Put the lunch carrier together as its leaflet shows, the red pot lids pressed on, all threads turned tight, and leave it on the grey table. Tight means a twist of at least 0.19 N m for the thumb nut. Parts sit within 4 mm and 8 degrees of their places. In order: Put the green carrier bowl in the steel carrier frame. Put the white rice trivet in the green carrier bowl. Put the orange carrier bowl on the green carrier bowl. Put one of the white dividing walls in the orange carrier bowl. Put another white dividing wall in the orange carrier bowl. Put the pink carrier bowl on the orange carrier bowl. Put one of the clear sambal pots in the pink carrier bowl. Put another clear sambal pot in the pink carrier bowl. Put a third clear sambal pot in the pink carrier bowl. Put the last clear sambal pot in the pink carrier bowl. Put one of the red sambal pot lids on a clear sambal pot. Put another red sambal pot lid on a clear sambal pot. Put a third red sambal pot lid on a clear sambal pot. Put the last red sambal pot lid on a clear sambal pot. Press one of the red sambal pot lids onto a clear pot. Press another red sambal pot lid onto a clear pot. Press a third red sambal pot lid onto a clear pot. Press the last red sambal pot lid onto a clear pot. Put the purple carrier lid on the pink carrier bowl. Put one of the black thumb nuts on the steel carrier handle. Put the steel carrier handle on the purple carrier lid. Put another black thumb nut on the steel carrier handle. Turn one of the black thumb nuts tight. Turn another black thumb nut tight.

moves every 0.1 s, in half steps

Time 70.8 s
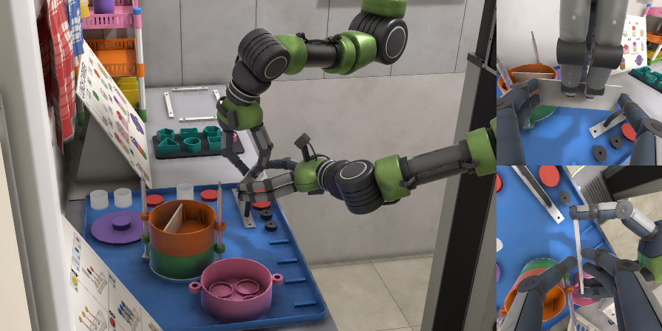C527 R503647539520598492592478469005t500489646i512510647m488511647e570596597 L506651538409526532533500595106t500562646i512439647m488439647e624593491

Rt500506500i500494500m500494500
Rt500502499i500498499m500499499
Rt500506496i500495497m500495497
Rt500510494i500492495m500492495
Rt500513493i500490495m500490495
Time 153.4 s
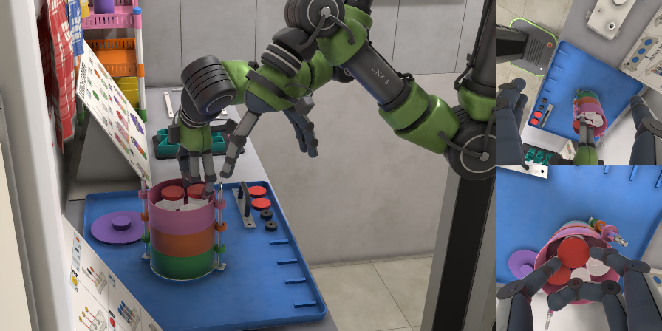C527 R476648519501600498547498412016t500466646i512521647m488478598e544596567 L509614483500600500416500446126t500579643i512422644m488421644e593610495

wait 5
R503498503
hold
hold
hold
R500502503499500499500
R500504503
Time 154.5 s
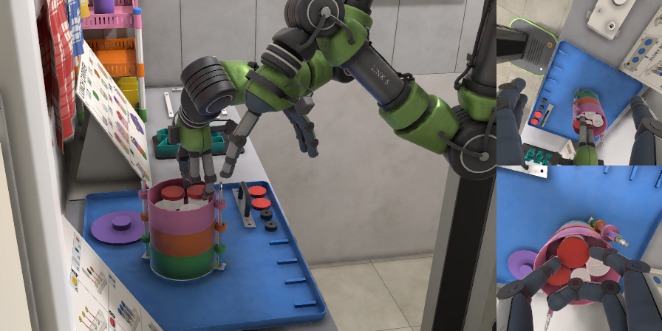C527 R476648519501600498547498412016t500466646i512521647m488478598e544596567 L509614483500600500416500446126t500579643i512422644m488421644e593610495

R499508504
R500510503
R500512503
R501512501
hold
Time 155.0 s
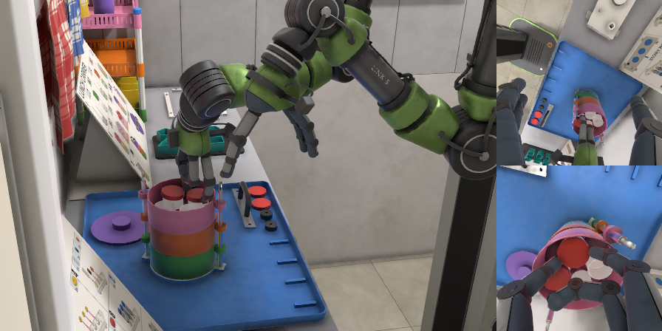C527 R476650519501600498547497412016t500467646i512522647m488478598e543596567 L509614483500600500416500446126t500579643i512422644m488421644e593610495

hold
hold
hold
Rt500495500i500503500
hold
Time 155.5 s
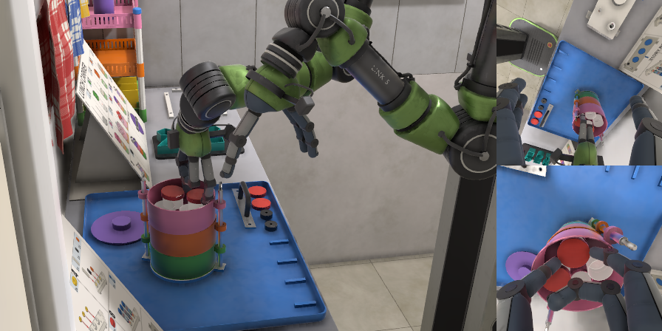C527 R476650519501600498547497412017t500466646i512522647m488478598e543596567 L509614483500600500416500446126t500579643i512422644m488421644e593610495

Rt500495500
Rt500494500i500503500
Ri500503500
Ri500504501
Rt500499501i500505501
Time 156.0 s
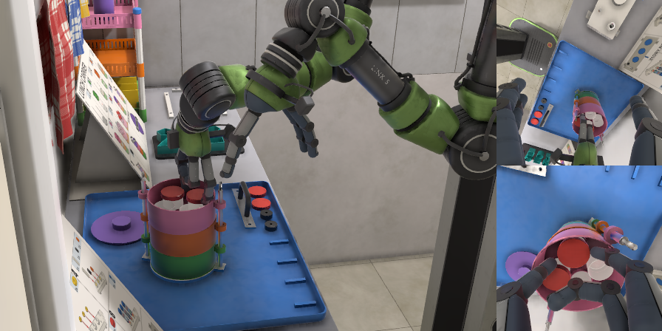C527 R476650519501600498547497412024t500460645i512524647m488478598e543596567 L509614483500600500416500446126t500579643i512422644m488421644e593610495

Rt500502501
Rt500503501
Rt500505500
Rt500506500
Rt500505499i500502500
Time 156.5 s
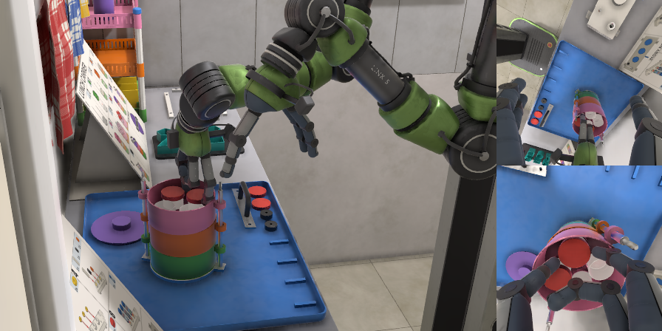C527 R476650519501600498547497412020t500465646i512526647m488478598e543596567 L509614483500600500416500446126t500579643i512422644m488421644e593610495

Rt500502499i500501500
Rt500498499
Ri500500501
R501498501t500495500
R503486503t500494501i500499501
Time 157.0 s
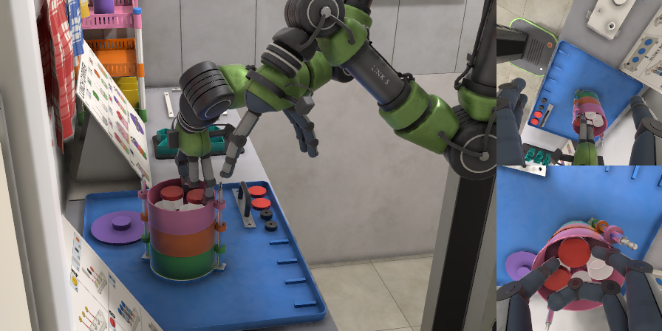C527 R476650519501600497547497412021t500463645i512525648m488478598e543596567 L509614483500600500416500446126t500579643i512422644m488421644e593610495

R503470508i500499500
R504452525i500500499
R506442549500498500500t500502500i500501499
R514444584t500504500
R523456615
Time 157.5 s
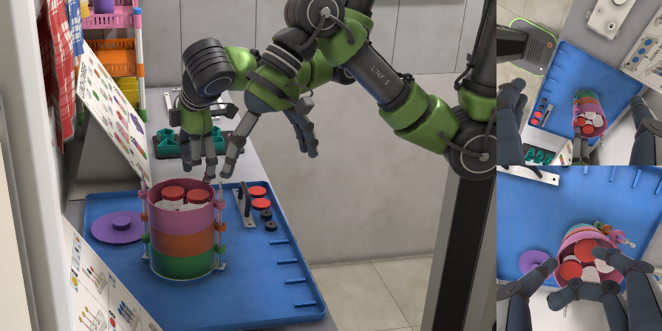C527 R477642525501600497547497412023t500462646i512525647m488478598e545598571 L509614483500600500416500446126t500579643i512422644m488421644e593610495

R538476640
R552498653500498500500
R563520655t500501500
R573538650
R579558640501498499500
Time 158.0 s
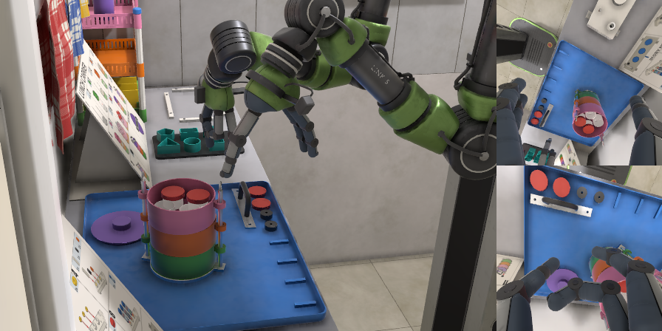C527 R487643556501600497548496412021t500464646i512525647m488478598e560607590 L509614483500600500416500446126t500579643i512422644m488421644e593610495

R582574629
R584594609
R582610588501498501500
R577624558
R567630530
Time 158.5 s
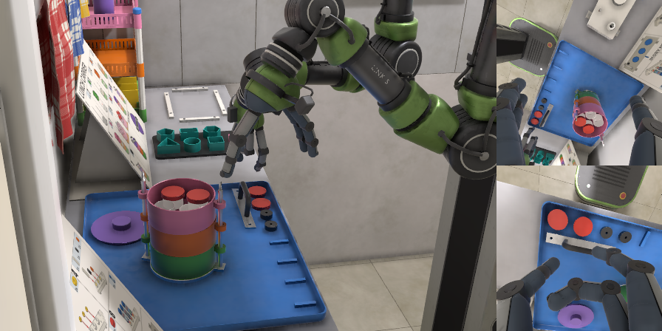C527 R503663575502600497549497413021t500464646i512525647m488478598e582610606 L509614483500600500416500446126t500579643i512422644m488421644e593610495

R553622505500498500500
R538606489
R524570487500498500500
hold
R507512496
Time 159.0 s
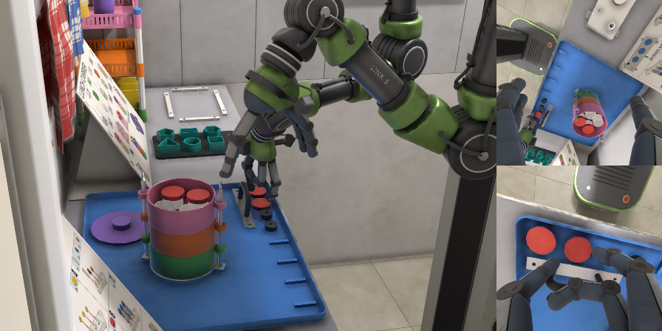C527 R509680574502600498550497414021t500464646i512525647m488478598e586609609 L509614483500600500416500446126t500579643i512422644m488421644e593610495

hold
R503500500
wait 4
R501500499
hold
hold
R500498500
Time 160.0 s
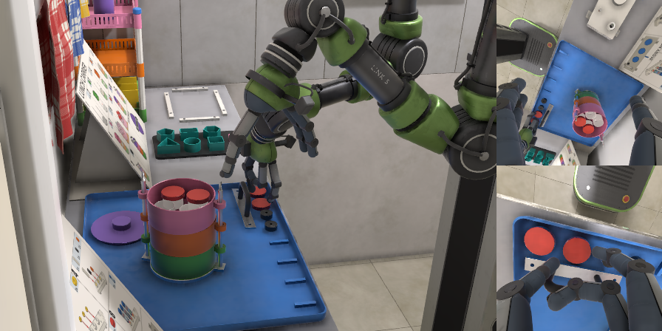C527 R509680574502600498550497414021t500464646i512525647m488478598e586609609 L509614483500600500416500446126t500579643i512422644m488421644e593610495

hold
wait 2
R501508499
R503518497
R504526496
R504526496
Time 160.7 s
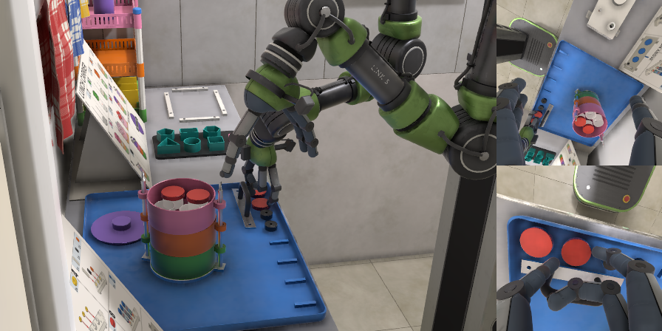C527 R509682573502600498550497414021t500464646i512525647m488478598e585610609 L509614483500600500416500446126t500579643i512422644m488421644e593610495

R503522497
R503516500
hold
R501504501
Rt500500499
hold
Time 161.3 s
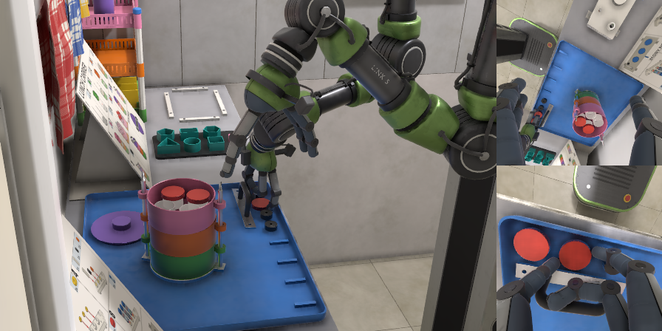C527 R509685573501600498550497414021t500464646i512525647m488478598e585610609 L509614483500600500416500446126t500579643i512422644m488421644e593610495

hold
hold
Rt500499500i500497500
Rt500503501i500498501
hold
Ri500498501
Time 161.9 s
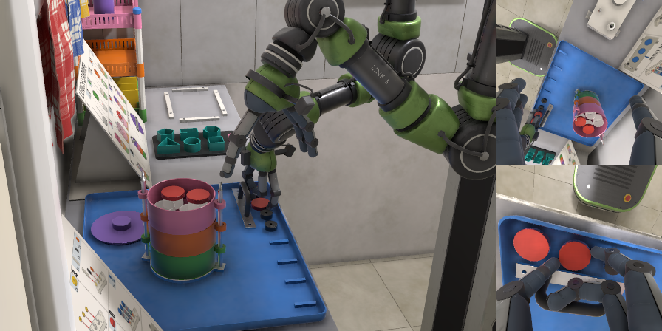C527 R509685573501600498550498414019t500465646i512524648m488478598e585610609 L509614483500600500416500446126t500579643i512422644m488421644e593610495

R503502500i500497500
hold
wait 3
R503492500
R503480500500496500500
R501454499500490500500
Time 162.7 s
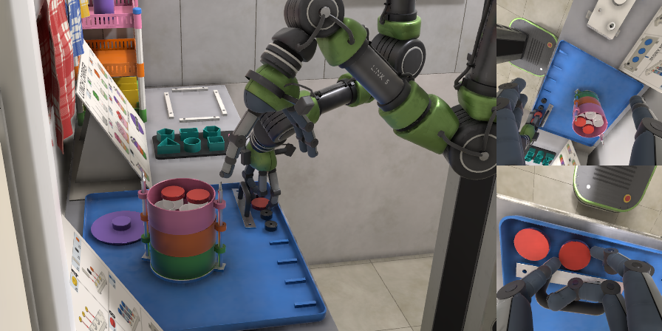C527 R509684573502600498551497414018t500466646i512523648m488478598e585610609 L509614483500600500416500446126t500579643i512422644m488421644e593610495

R500426494500480500500i500497500
R495394487500466500500
R491370478500452500500
R482356464500442500500t500502500
R474354448500436500500
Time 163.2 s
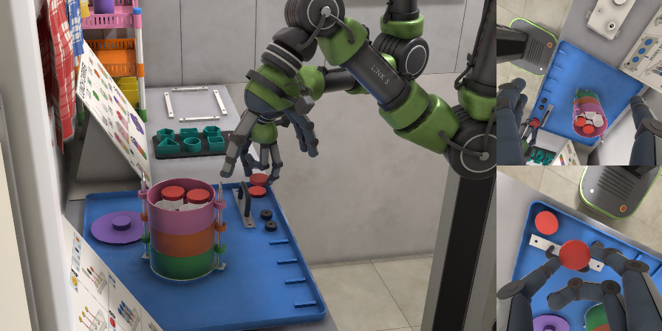C527 R507664570502600498569497428018t500466646i512523649m488478598e587609611 L509614483500600500416500446126t500579643i512422644m488421644e593610495

R465360429500432500500
R456372412500432500500
R450390395500430500500
R444406382500430500500
R438428370500430500500
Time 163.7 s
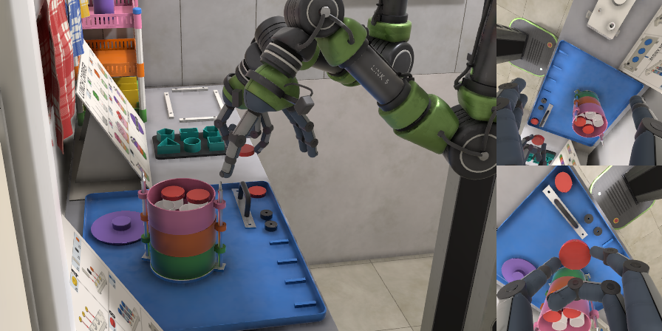C527 R499640553503600500594497466018t500466646i512523649m488478598e575610601 L509614483500600500416500446126t500579643i512422644m488421644e593610495

R432446362499430501500
R429468357499432501500
R429488357499432501500
R432512362497434500500
R438534373497436500500
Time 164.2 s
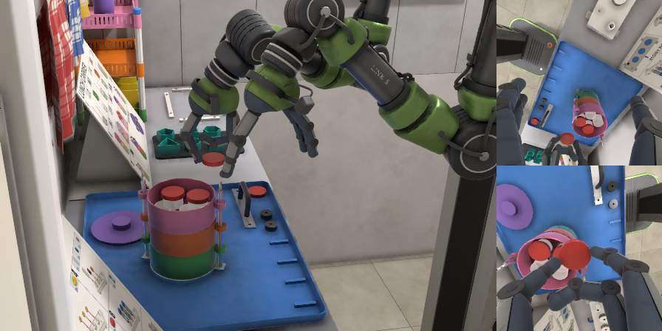C527 R485634525503600501599497513018t500466646i512523649m488478598e559606584 L509614483500600500416500446126t500579643i512422644m488421644e593610495

R450552395497446500500
R462564421499458501500
R477564451499472501500
R488556475497484500500
R497538492497492500500
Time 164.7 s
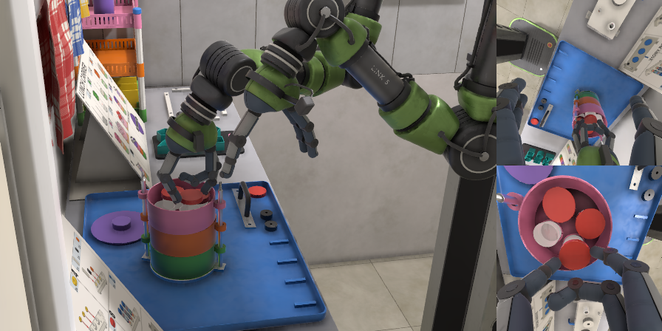C527 R477644509503600502592497539018t500466646i512523649m488478598e551602576 L509614483500600500416500446126t500579643i512422644m488421644e593610495

hold
hold
hold
hold
hold
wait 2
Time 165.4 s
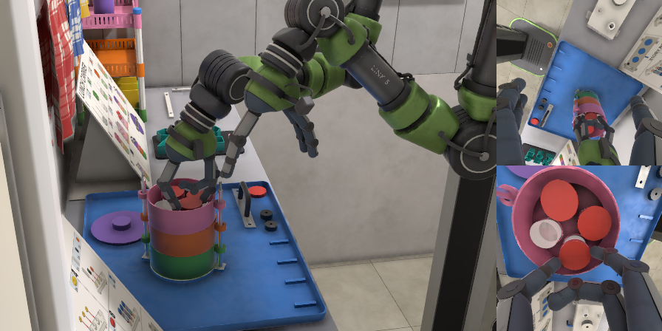C527 R477648509503600501591497541018t500466646i512523649m488478598e552602577 L509614483500600500416500446126t500579643i512422644m488421644e593610495

hold
R502498504
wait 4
R503500500
R501504499
R501508499500500503500
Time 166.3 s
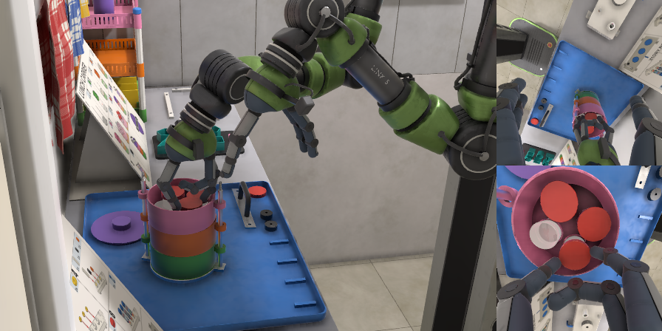C527 R477648509503600501591497541018t500466646i512523649m488478598e552602577 L509614483500600500416500446126t500579643i512422644m488421644e593610495

R501510499
R503512500
R501510501
R501508501
hold
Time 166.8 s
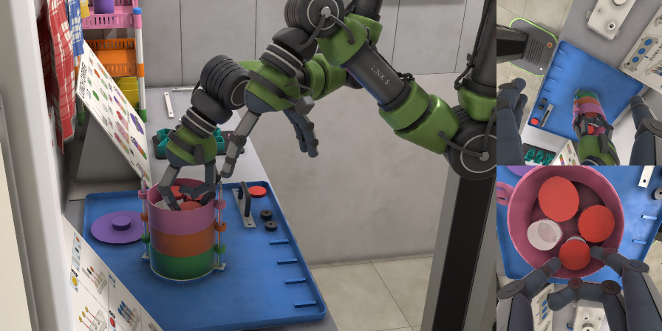C527 R477650509502600501591498541017t500466646i512523649m488478598e552602577 L509614483500600500416500446126t500579643i512422644m488421644e593610495

hold
Rt500502500
hold
hold
Rt500495500i500503500
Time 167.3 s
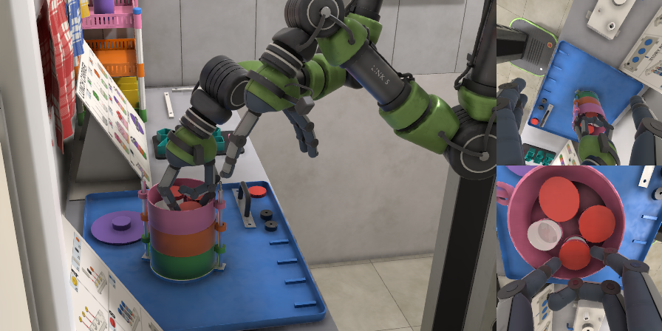C527 R477650509502600501591498541017t500466646i512523649m488478598e552602577 L509614483500600500416500446126t500579643i512422644m488421644e593610495

hold
hold
Rt500496500i500504501
hold
Ri500505501
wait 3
R503486503i500506501
R506470505499502499500
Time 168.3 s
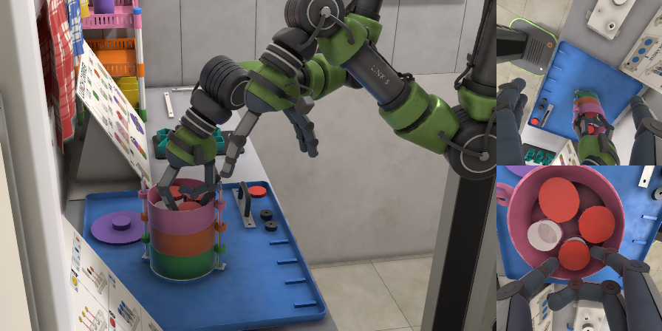C527 R477650509502600501591498541022t500462646i512524649m488478598e552602577 L509614483500600500416500446126t500579643i512422644m488421644e593610495

R512452517499512499500t500498500i500506501
R522444535499522499500t500502499i500502499
R536448564498540496500t500503500i500502499
R552462590497556494500t500503500
R567486615497570492500t500502500i500500499
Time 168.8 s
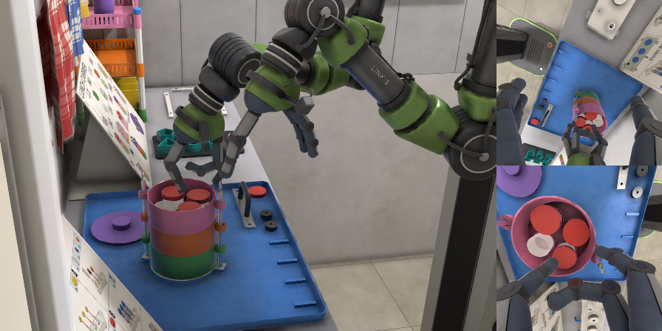C527 R481641516504600499597497525024t500463646i512530649m488478598e556605581 L509614483500600500416500446126t500579643i512422644m488421644e593610495

R575510631497578492500
R581530639498582490500
R581544642498586490500t500501500i500499499
R581556639498586490500
R579566638500586492500i500499499
